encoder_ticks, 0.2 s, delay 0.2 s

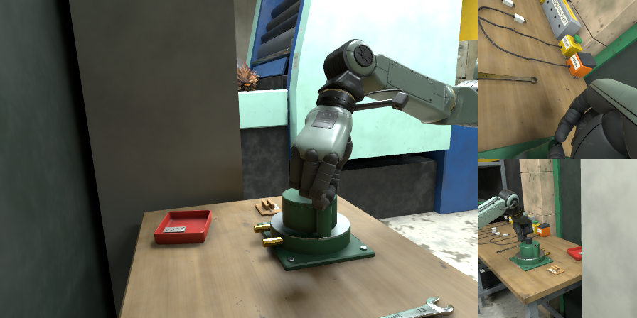R joints -8 24 88 19 -80 -41, 690 156 913, 8 -8 -99, 67 75 -1, 0, tips 23 42 128, 25 69 131, 8 53 85, -13 49 76. Torso joints 693. Camera 896 643 1110, -14 -97 -21, -99 15 -5
1962,2319,3052,2263,1138,1584,0,23,42,128,25,69,131,8,53,85,-13,49,76,693

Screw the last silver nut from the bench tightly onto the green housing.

1943,2302,3077,2195,1165,1707,0,23,47,126,26,63,128,8,53,80,-13,49,72,693
